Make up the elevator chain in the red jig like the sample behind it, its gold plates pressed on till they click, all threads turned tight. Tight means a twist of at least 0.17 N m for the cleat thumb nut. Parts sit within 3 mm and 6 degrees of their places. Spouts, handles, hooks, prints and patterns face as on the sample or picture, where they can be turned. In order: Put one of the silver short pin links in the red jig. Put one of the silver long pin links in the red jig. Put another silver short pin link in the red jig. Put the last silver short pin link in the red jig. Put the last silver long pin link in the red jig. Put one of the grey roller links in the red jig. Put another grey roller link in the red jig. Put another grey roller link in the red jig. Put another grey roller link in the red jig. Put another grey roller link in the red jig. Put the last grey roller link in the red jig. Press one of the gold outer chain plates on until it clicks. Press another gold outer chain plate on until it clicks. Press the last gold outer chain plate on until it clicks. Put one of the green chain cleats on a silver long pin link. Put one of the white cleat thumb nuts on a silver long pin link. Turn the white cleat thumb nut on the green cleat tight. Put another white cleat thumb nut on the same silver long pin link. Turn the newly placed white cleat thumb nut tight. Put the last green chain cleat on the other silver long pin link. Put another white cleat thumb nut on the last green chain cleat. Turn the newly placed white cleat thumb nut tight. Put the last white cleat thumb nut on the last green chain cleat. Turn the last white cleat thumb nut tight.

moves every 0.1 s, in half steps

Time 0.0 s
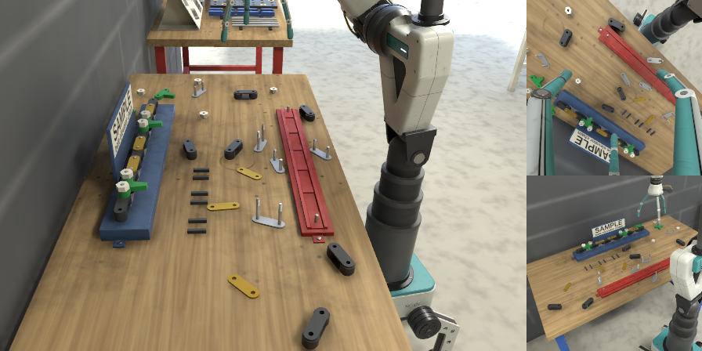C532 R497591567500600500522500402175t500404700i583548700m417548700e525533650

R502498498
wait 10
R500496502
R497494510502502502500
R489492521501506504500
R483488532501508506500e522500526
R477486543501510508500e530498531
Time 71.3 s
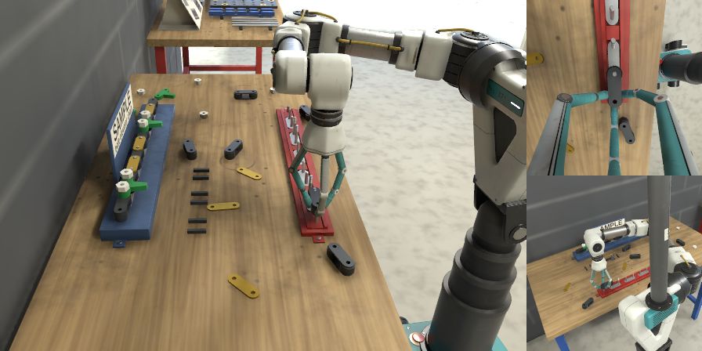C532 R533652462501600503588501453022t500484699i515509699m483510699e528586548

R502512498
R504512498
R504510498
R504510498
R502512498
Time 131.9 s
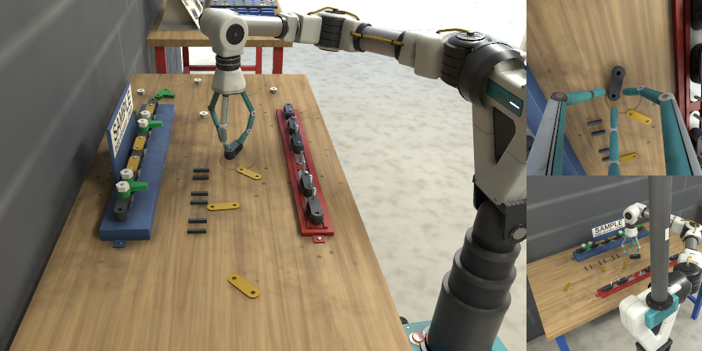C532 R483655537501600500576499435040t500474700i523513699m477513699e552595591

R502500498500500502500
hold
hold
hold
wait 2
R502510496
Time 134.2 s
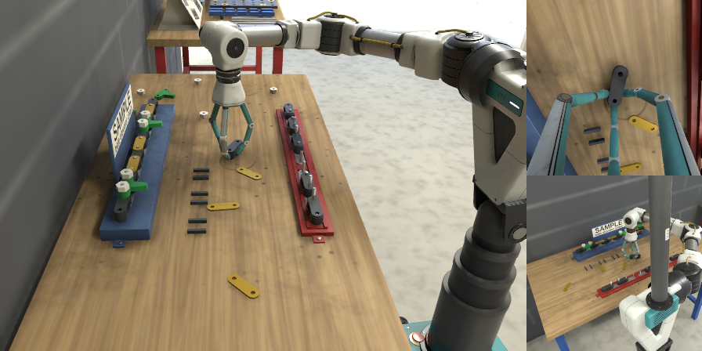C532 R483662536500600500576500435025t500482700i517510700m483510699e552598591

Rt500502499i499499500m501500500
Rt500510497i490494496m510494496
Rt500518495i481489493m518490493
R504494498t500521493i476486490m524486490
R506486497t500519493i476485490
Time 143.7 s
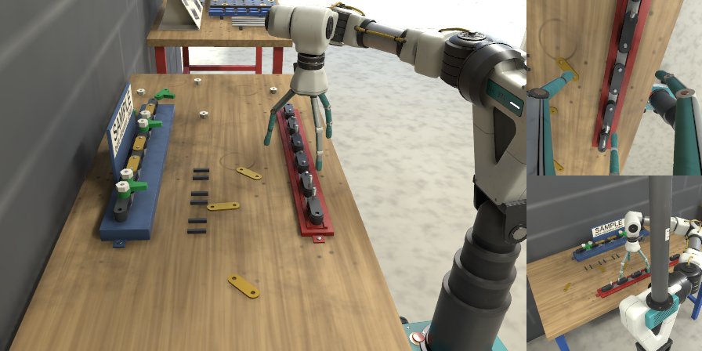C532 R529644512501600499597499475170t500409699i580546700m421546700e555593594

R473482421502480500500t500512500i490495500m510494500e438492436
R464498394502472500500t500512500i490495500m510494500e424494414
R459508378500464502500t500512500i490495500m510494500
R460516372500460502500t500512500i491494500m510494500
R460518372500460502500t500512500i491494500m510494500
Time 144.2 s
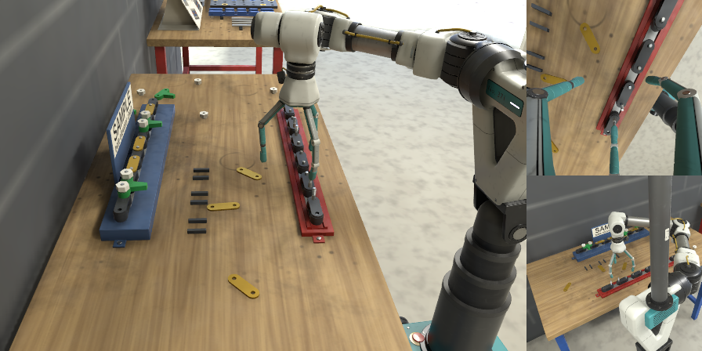C532 R522643492501600500600499496129t500430699i563537700m439536700e539591575

R458520371500460502500t500512500i491494500m510494500
R458520371498460502500t500512500i490495500m510494500
R458522373498458502500t500512500i490495500m510494500
R460522374498458502500t500512500i490494500m510494500
R458520373500458502500t500512498i490494500m510494500
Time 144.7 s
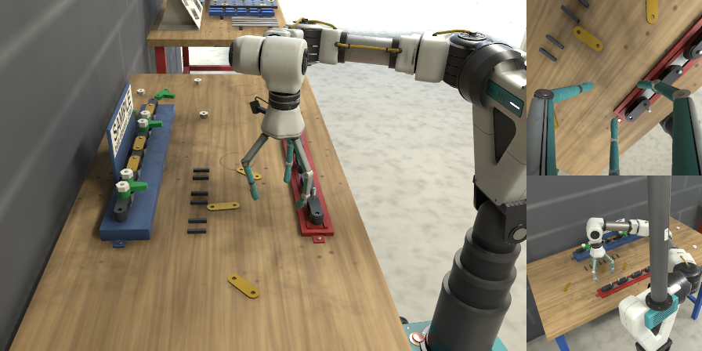C532 R513647468501600500597499522096t500448699i549529700m453527700e528593550

R458520371500460502500t500512488i490494500m510494495
R458520371500460502500t500512477i490494492m510494485
R458522371498460502500t500511472i490494481m510494475
R458524373498458502500t500504486i490494471m508495474
R460528376498460502500t500502492i497498487m503499487
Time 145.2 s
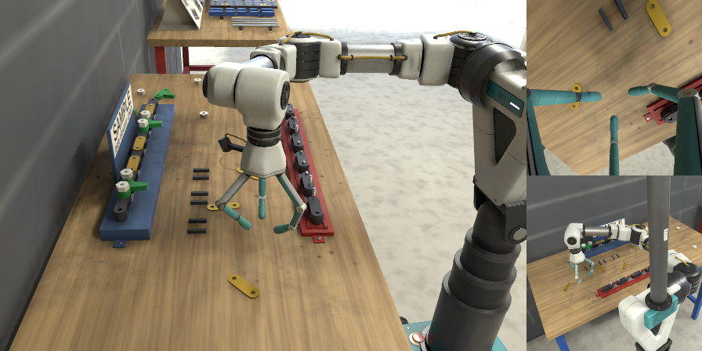C532 R503653438501600501585499553050t500469670i529517680m473515674e524593523

R463536382500462502500i497499487m501500493
R466544396500468502500t500503497i498499501m502499500
R477548425498478502500t500506497i493496499m507496498
R486548454498486502500t500501500i499499499m501499499
R496536482t500498501i501500495m498501499
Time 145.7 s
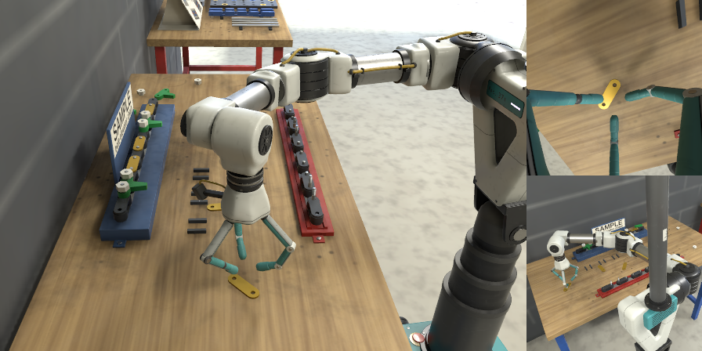C532 R497661420501600501572498569040t500474666i523514673m478513668e526596502

R499522494i503502495
R502510498
hold
hold
hold
hold
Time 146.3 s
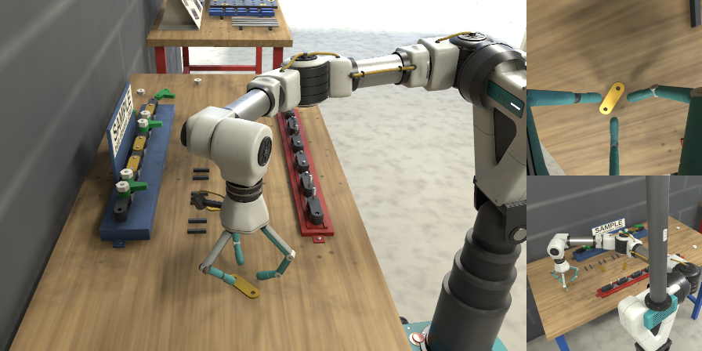C532 R496665418500600500571500570046t500470668i526515667m474515668e527597502

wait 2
R504508496
R505518494
R505526494
R504526496
R502522498
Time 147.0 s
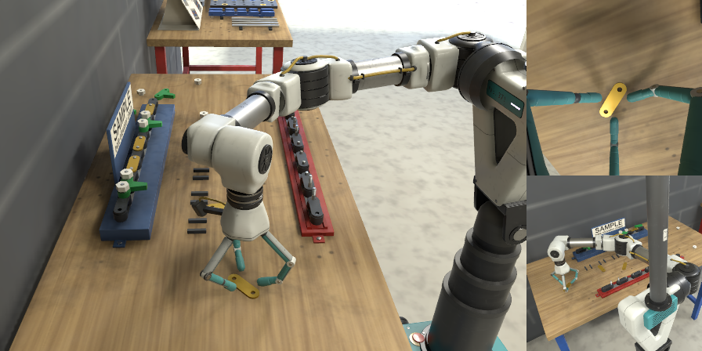C532 R496669418501600500571500570046t500470668i526515667m474515668e527599501

R502516498
hold
hold
hold
hold
Rt500505500i496497500m504497500
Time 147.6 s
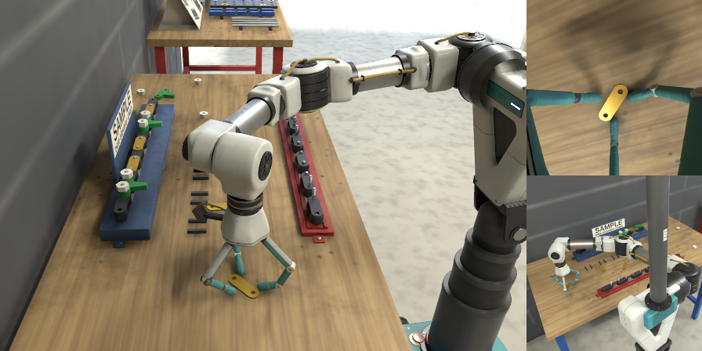C532 R496671417501600500571500570046t500471668i526515667m475515668e527600501

hold
Rt500505500i496498500m504498500
Rt500505500i496498500m505498500
Rt500505500i496498500m505498500
Rt500505500i496498500m504497500
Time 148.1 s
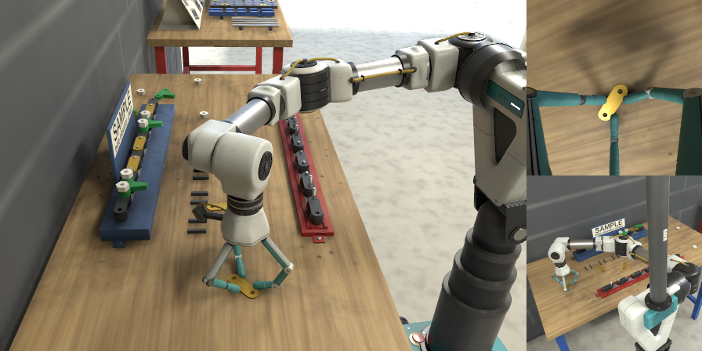C532 R496671417501600500571500570030t500479668i520511667m481511668e527600501

Rt500505500i500500501m500499500
Rt500502499i498499499m502499499
Rt500503497i495497497m506497497
Rt500503497m505497497
R502494500t500504498i494496497m506496497
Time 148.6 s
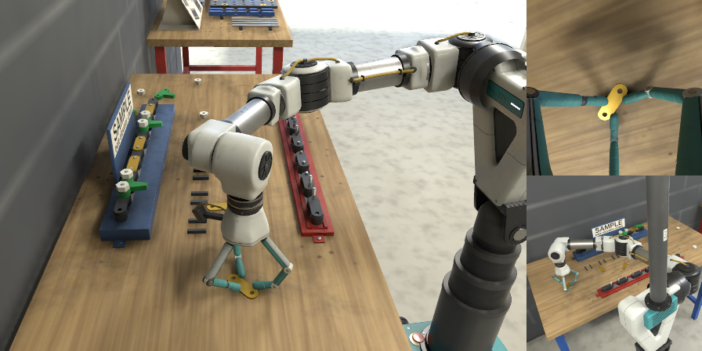C532 R496671417500600500571500570028t500482666i519511667m482510667e527600501

R504484500i493496497m507496497
R509470513500502500500t500505498i492496497m508496497
R517460532500506500500t500506497i491496496m509496496
R526456561500512500500
R536456588500518500500
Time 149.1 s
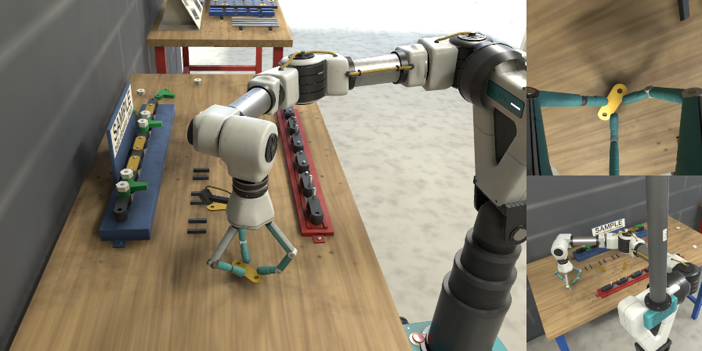C532 R499665424500600500574500567027t500482666i519510667m482510668e526598507

R544462607500524500500
R549468617500528500500
R551472623502530498500
R553474624502530498500
R552474624502530498500
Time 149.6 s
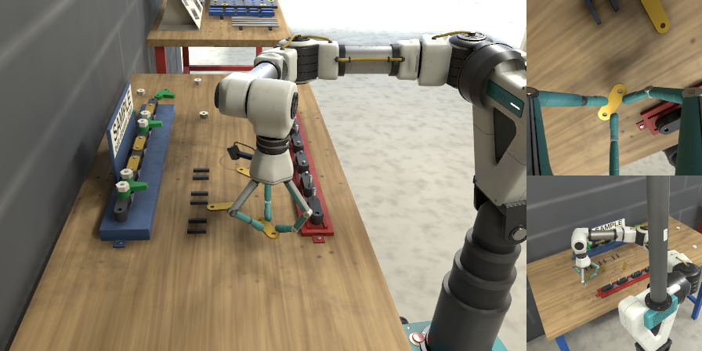C532 R508659449500600499586501551027t500482666i519510667m482510668e525597533

R552476624502530498500
R552476624502530498500
R552476624502530498500
R552474626502530498500
R552474624500530498500
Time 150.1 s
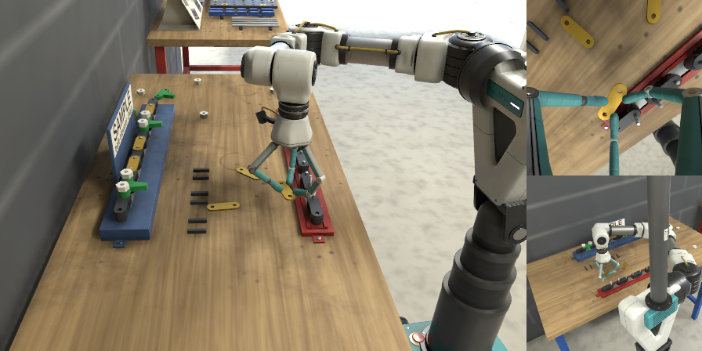C532 R519654476500600500595500531027t500482666i519510667m482510668e531597559

R553476624500532498500
R553480624502532498500
R551486619502528498500
R547496613502524498500
R538512590502520500500e576498592
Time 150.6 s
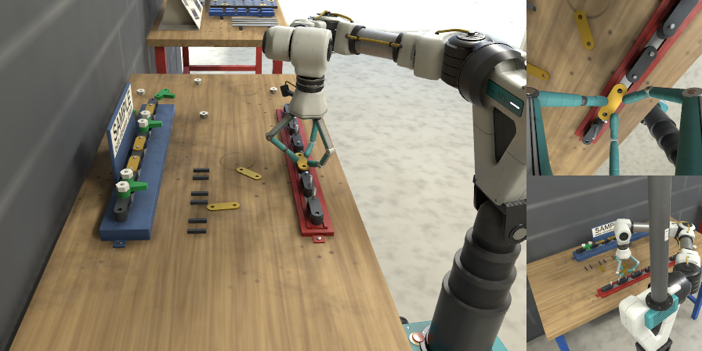C532 R529652501500600499599500511027t500482666i519510667m482510668e546596584

R527526559
R515532530502508498500
R507526511
R504516502
hold
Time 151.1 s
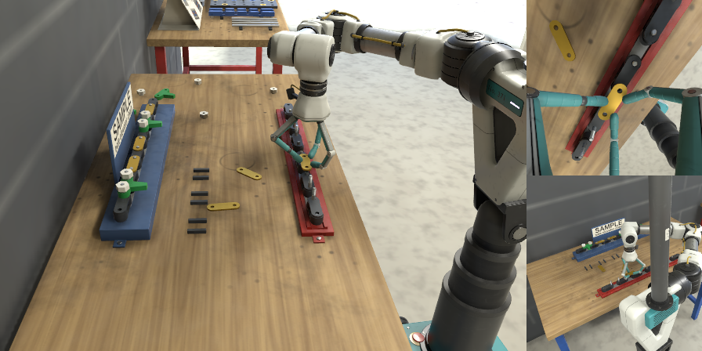C532 R531657507501600500600499506027t500482666i519510667m482510668e553597591

R502502498
hold
hold
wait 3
R502496496500500502500
R502496496498498502500
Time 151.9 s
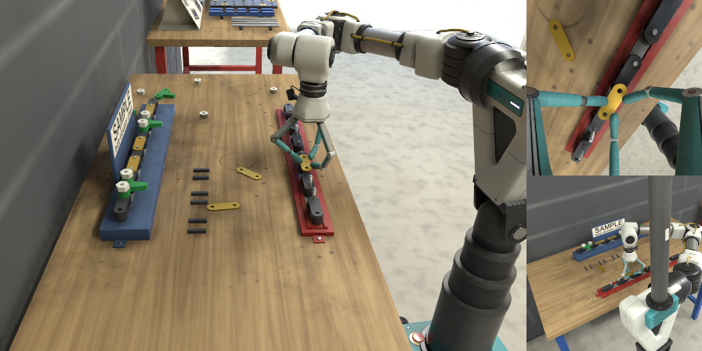C532 R531658507500600500600500506027t500482666i519510667m482510668e553597591

R503498494
hold
R504500496500500502500
hold
R504502498
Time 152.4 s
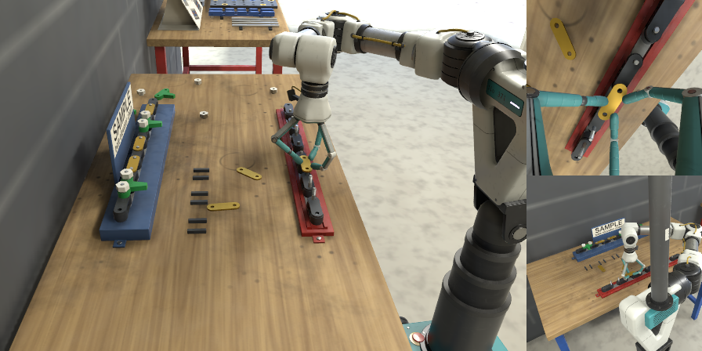C532 R531658507499600499600501506027t500482666i519510667m482510668e553597592

R502506498i490496496m508495496
R502510498
R502510498
R502510498
R502508498
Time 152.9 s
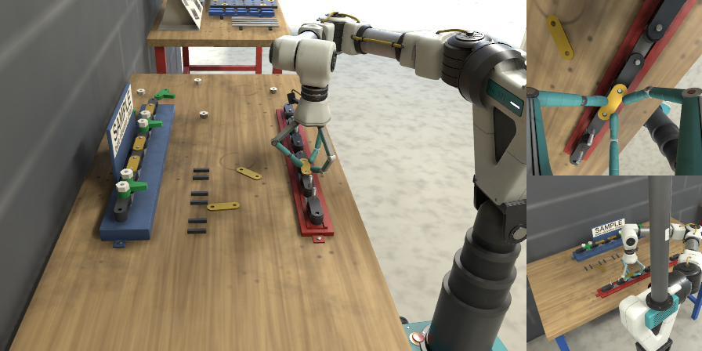C532 R531660506499600499600501506027t500482666i519511668m482510668e553598592

R502506498
hold
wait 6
R502500498t500508496i489495494m511494494
R502504498i488494494m512494494
R502508498
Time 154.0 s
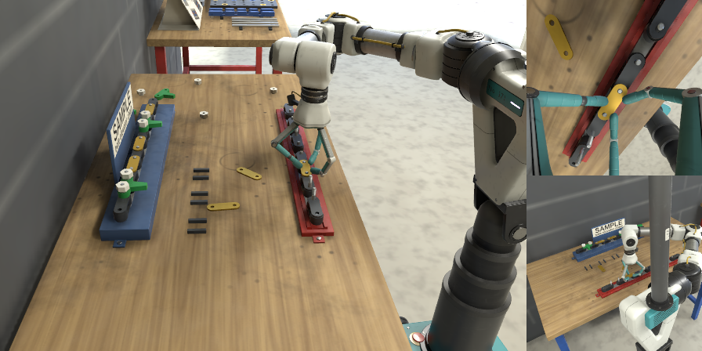C532 R531661506499600499600501506027t500482666i519511667m482510667e553598592

R502512498t500509496
R502516498i487494494m513493494
R502520498t500509496i486493494m513492494
R502520498t500510495i485492493m515492493
R502522498t500512494i484491492m516491492
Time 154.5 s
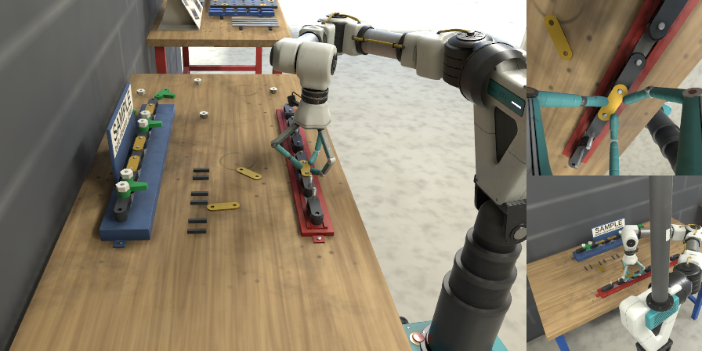C532 R531662506499600499600501506028t500482665i519511666m482510666e554599592

R502520498t500513494i483490492m517490492
Rt500514493i481489491m519489490
Rt500516492i479488490m521488489
hold
Ri478487489m522487488
hold
R502516498t500514494i481489492m519489491
R502510498t500512495i483490493m517490493
R502506498t500511496i485491494m515491494
R502500498t500510496i486492494m514492494
R502496498t500509497i487492495m513492495
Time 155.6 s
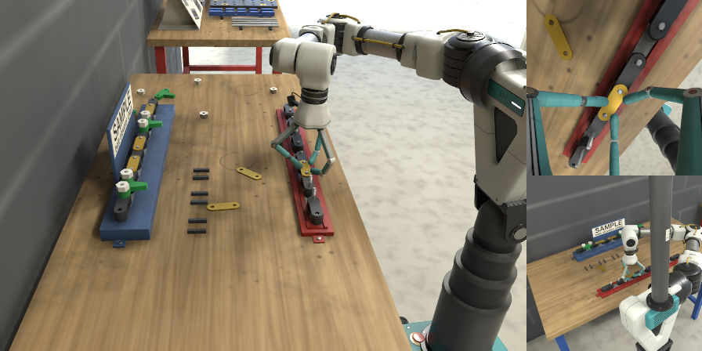C532 R531662506499600499600501506028t500483665i519511666m482511666e554599592

R502492498i487493495
R502492498t500508496i488493495
R502492498t500508496m512493494
hold
hold
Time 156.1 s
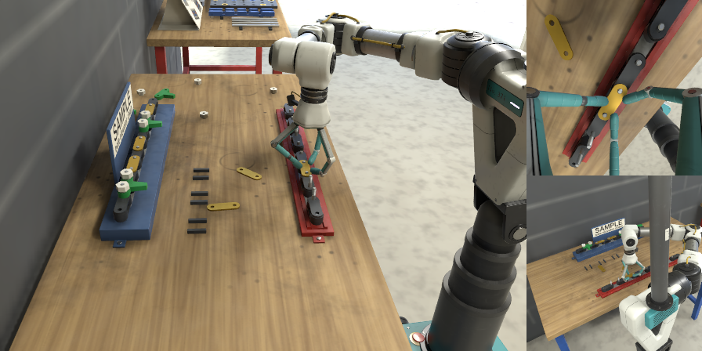C532 R531661507499600499600501506027t500482666i519511667m482510667e553599592

Rm511494494
hold
Ri489494495
hold
hold
R502498498
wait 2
R502496498
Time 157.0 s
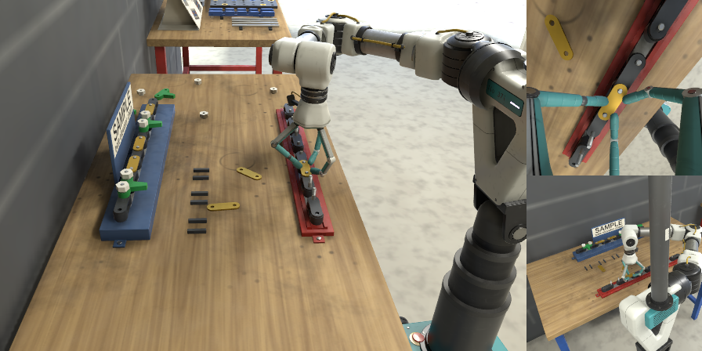C532 R531661507499600499600501506027t500482667i519511667m482510667e553599592

R502498498
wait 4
Rt500504498i494497498m506497498
Rt500501500i499500500m501500500
Rt500499500i501500500m499500500
Rt500498500i502501500m498501500
Rt500497500i503501500m497501500
Rt500492500i505503500m495503500
Rt500490501i506504502m494504500
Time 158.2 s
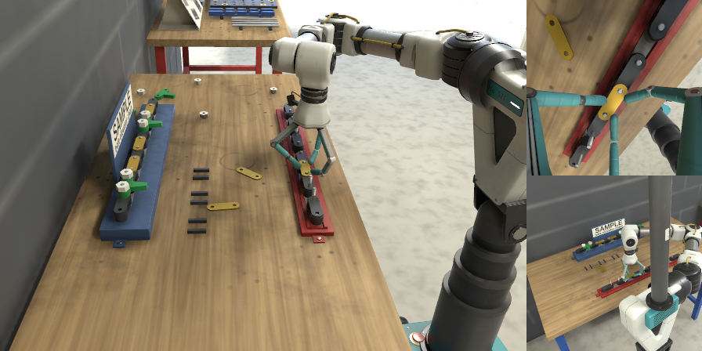C532 R531661507499600499600501506033t500480667i522512668m480511668e553599592

Ri503503500
hold
Ri500500499
R500488498500502500500
R498468496500506500500
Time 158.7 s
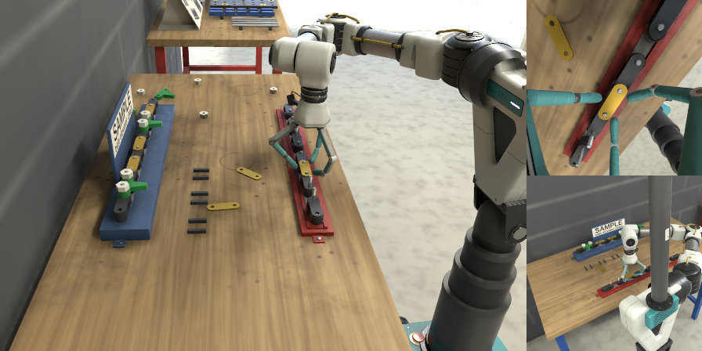C532 R531660507499600499600501506047t500471668i526515668m474515668e553599592

R479456486500520500500
R451456469500544500500
R422470452500566500500
R401486440500584500500
R394500436500594500500
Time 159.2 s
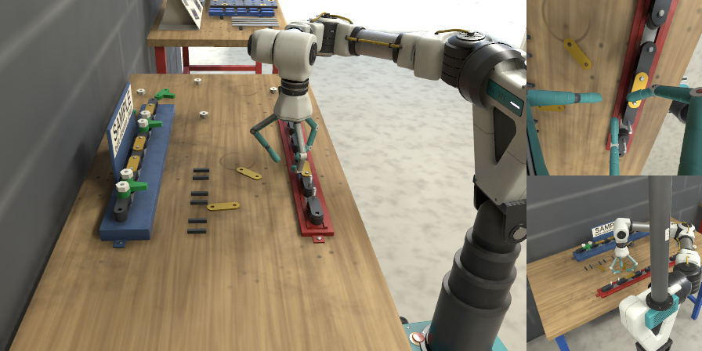C532 R520654500500600499596500473047t500471668i526515668m474515668e546597584

R392508435500598500500
R390514435502600500500e447502419
R390516435500600500500e452500417
R392520435500598502500
R395524438500596502500
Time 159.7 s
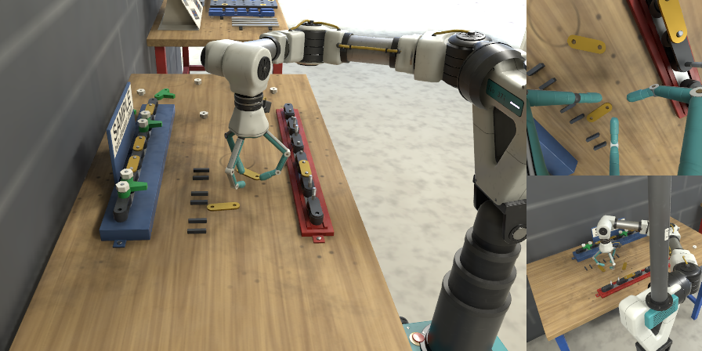C532 R494658486501600500549499413047t500471668i526515668m474515668e534597566

R411530447500582502500
R435536462500560502500
R462534476500534502500
R483526488500516502500
R494514495
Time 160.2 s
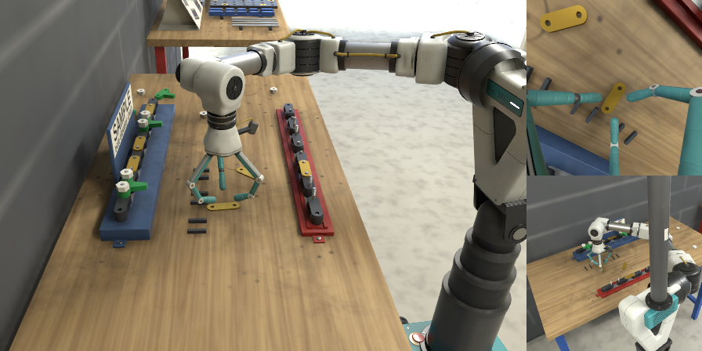C532 R483665479501600500516500401047t500471668i526515668m474515668e530600554

R500506498
R502500500500500502500
hold
hold
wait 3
R503508494
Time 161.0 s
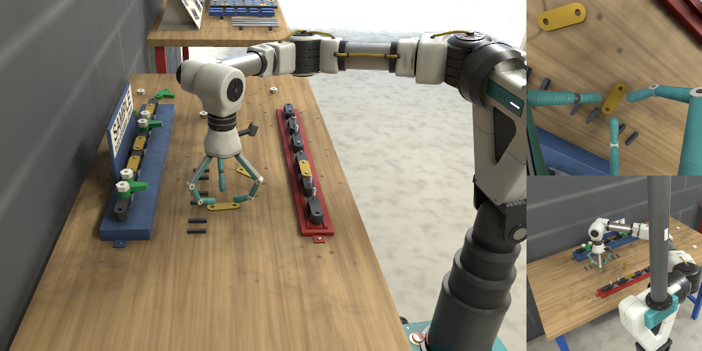C532 R482665479500600500516500401047t500471668i526515668m474515668e530601555

R503518492
R503526492
R502526496
R502522498
R502514498
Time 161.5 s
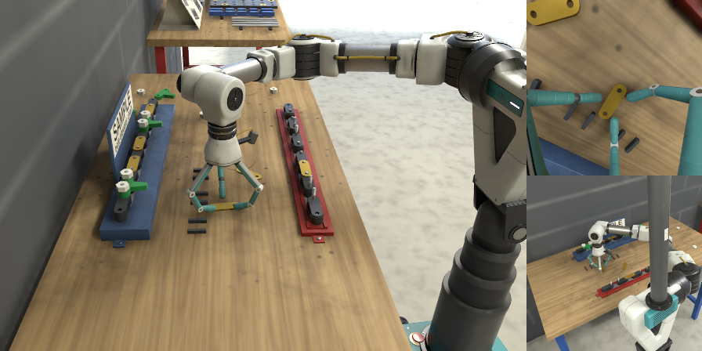C532 R483670478500600500516500401047t500471668i526515668m474515668e530603554

R502508498
hold
hold
hold
Rt500503500i497498500m503498500
Rt500505500i495497500m504497500
